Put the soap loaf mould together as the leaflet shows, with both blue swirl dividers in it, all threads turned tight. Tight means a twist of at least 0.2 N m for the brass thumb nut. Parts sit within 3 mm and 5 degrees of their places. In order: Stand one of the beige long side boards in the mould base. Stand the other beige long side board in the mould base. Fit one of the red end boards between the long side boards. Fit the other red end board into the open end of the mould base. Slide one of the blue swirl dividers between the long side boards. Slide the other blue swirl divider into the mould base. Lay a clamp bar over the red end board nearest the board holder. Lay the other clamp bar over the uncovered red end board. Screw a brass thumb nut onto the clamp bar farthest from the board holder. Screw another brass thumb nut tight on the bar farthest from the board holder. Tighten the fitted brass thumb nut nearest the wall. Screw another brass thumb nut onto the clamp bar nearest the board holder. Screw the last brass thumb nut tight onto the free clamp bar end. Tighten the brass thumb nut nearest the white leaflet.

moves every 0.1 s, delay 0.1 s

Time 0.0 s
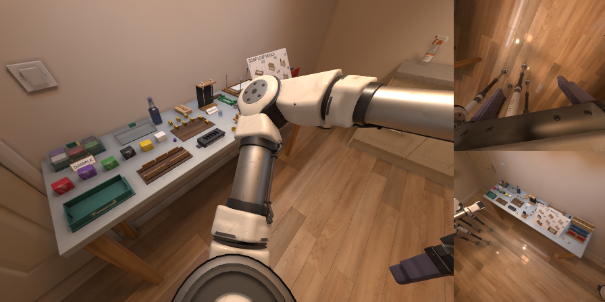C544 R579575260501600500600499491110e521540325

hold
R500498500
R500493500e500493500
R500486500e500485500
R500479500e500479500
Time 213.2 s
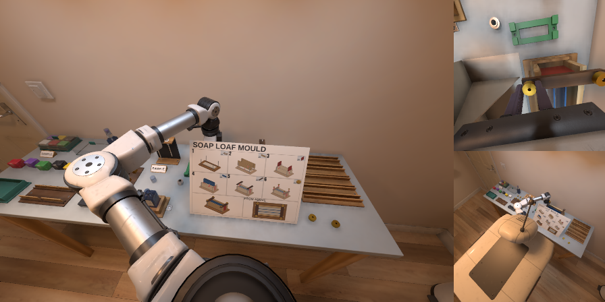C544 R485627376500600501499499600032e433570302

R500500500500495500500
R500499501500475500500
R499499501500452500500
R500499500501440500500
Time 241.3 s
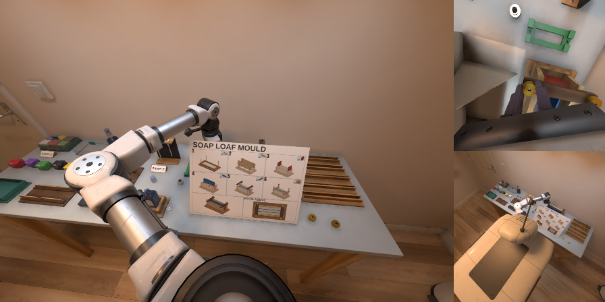C544 R485628377500600500471500596024e433571302

hold
hold
hold
hold
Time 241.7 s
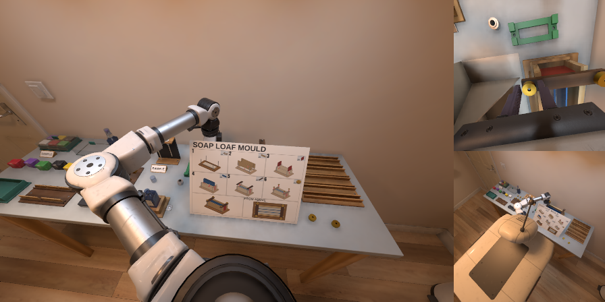C544 R485628377500600501500499600034e433571302

R501501500499497500500
R500501500500479500500
R500500500500459500500
R500499500500448500500e499499499
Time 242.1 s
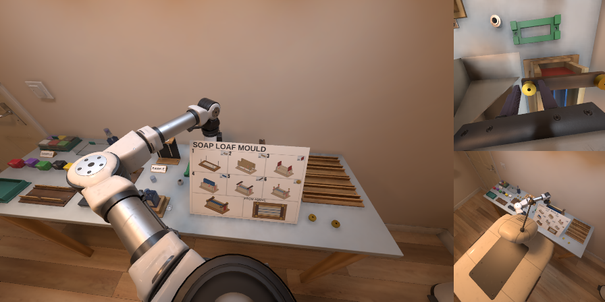C544 R485628377500600500496500600036e433571303

R500499500500446500500
R500500501501445500500
R500500501501445501500
R500500500500445500500
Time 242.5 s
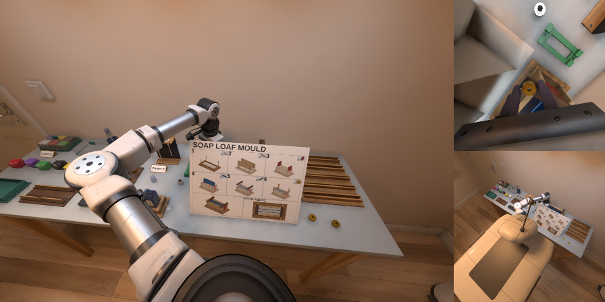C544 R485628377501600500423500564036e433570302

R500500500500446500500
R499500500500446500500
R500500500500446501500
R500500500501445500500
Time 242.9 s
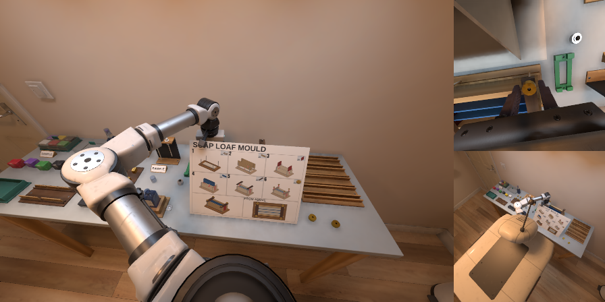C544 R485628377501600501400501491036e434567302

R500500500501449500464
R500500499500467500500
hold
R500500500500498500500
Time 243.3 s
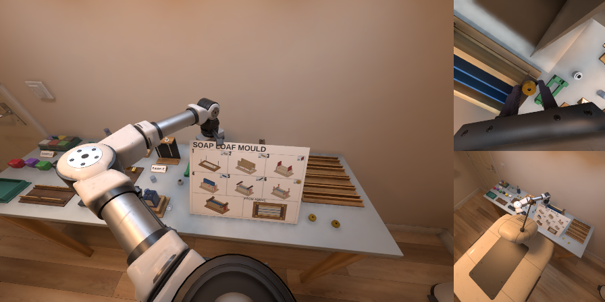C544 R485628377500600501427501431036e434564302

hold
R500500501
R500500501500503500500
R500500501500519500500
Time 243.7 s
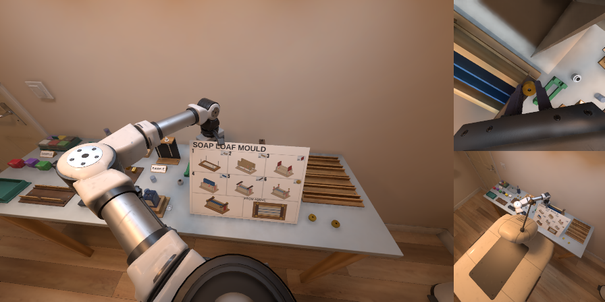C544 R485628377500600501429501430024e434564302

R500500501500536500500
R500500501500545500500e498510500
R500500501500547500500
R500500501500548500500
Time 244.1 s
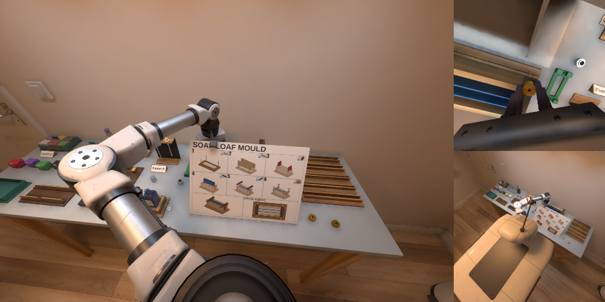C544 R485628377500600501407500464024e434566302

R500500501500546500500
R500500500500531500500
hold
hold
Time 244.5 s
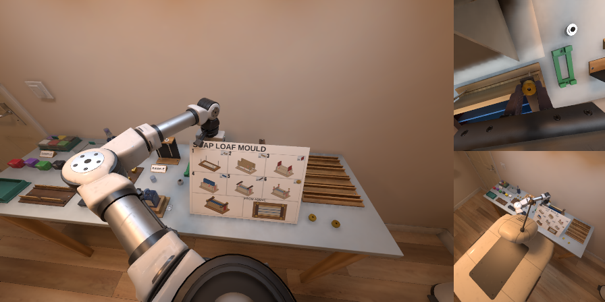C544 R485628377500600501401500517026e433568302

hold
R500500500499502500510
hold
R500500500500501500500
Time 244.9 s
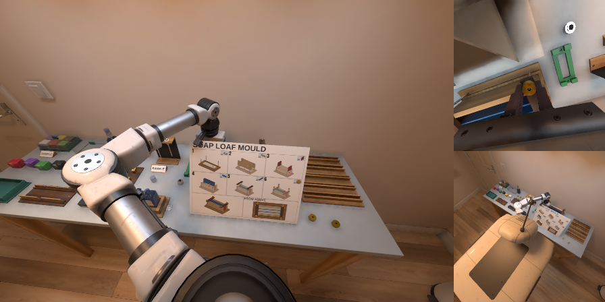C544 R485628377500600501402500522026e433568302

hold
hold
hold
R500487500500505500506
R500474502500510500500
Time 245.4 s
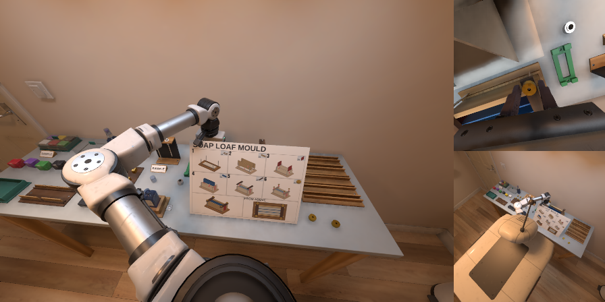C544 R485628377500600501403500522036e433568302

R501472508500517500500
R502478515499523500500
R503483526499532500500
R503485534500540500500
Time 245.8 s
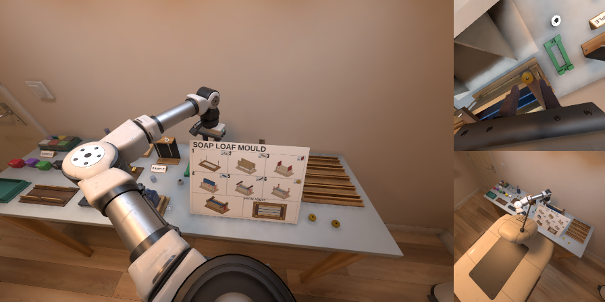C544 R486618380500600500410500544042e436564304

R503490539500545499500
R504496540500546499500
R504503540500546500500
R503507539500544500500
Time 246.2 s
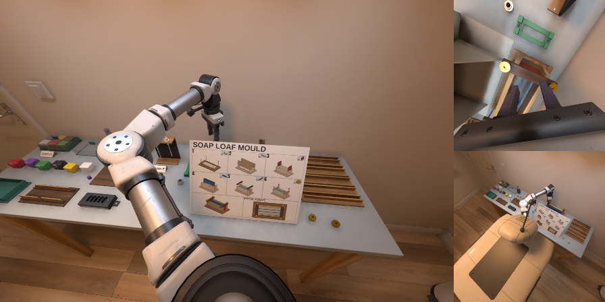C544 R487613395501600500452501588042e447565315

R502511532500536500500
R502513524501528500500
R501517514501522500500
R500520507501518500500
